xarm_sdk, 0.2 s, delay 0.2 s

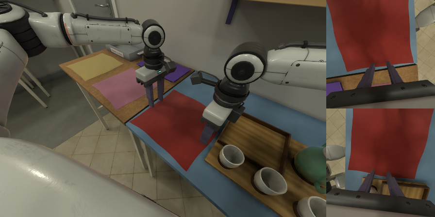R 404 -19 816, 0 0 -100, 95 -32 0, 44. L 483 218 815, 0 0 -100, -95 32 0, 44. Base. Camera 142 32 1187, 62 27 -74, 41 -91 0
right.set_servo_cartesian([404.1, -18.6, 815.9, -179.9, -0.1, 71.5])
right.set_gripper_position(291)
left.set_servo_cartesian([482.7, 217.5, 814.8, 179.8, 0.0, -108.8])
left.set_gripper_position(292)
base.move(0.0, 0.0, 0.0)

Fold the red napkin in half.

right.set_servo_cartesian([403.7, -19.8, 807.8, -180.0, -0.2, 71.4])
left.set_servo_cartesian([481.8, 217.2, 806.8, 179.8, 0.0, -108.8])
